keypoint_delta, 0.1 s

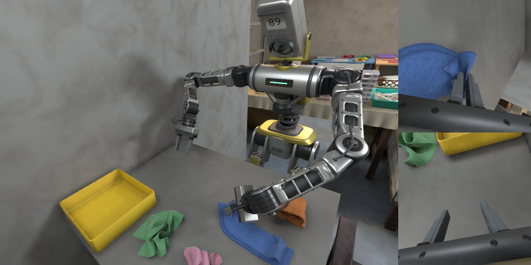R -126 501 808, -31 86 -39, -78 0 63, 60. L 77 580 517, -35 73 59, -2 -63 77, 7. Base. Camera 637, -4 45 89, 100 8 0

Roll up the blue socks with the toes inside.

R500500500 L497506501504491511503488520 B500500500
